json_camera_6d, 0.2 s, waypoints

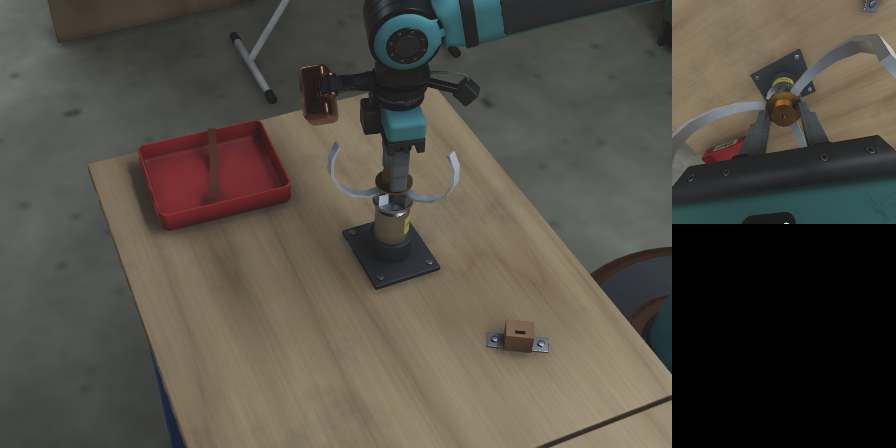R 77 -71 1262, 0 71 70, 17 69 -70, 39. Camera 988, 0 -71 -70
{"arm": {"position": [0.077, -0.071, 1.262], "rotation": [0.986, -0.121, 0.118, 0.169, 0.689, -0.705], "gripper": 0.039}}

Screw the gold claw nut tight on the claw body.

{"arm": {"position": [0.077, -0.071, 1.263], "rotation": [0.885, -0.329, 0.329, 0.465, 0.618, -0.634], "gripper": 0.039}}
